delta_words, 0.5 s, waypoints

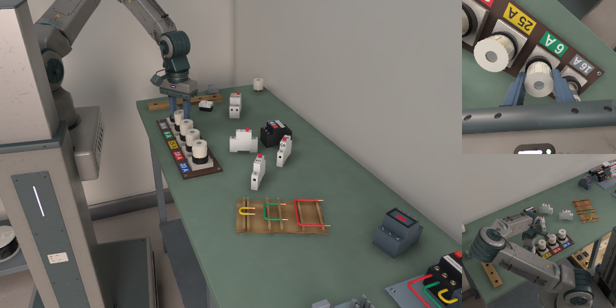R -160 513 1074, 0 100 0, -87 0 50, 38. Base. Camera 1378, 0 52 85, 100 0 0

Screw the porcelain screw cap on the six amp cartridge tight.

R right 0 ccw 7 open 15 B500500500
